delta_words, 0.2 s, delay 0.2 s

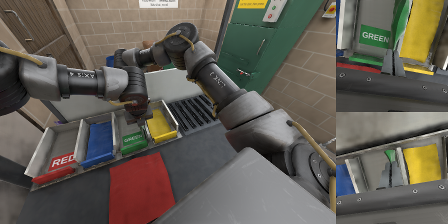R -208 423 549, -13 94 32, 93 0 38, 2. L -136 422 370, -13 94 32, 93 0 38, 2. Base. Head -32 43. Camera 564, 0 68 73, 100 0 0

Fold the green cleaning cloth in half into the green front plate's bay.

R left 9 down 19 near 5 tipaway 0 open 3 L left 8 down 20 near 4 tipnear 1 close 2 B500500500 E501500
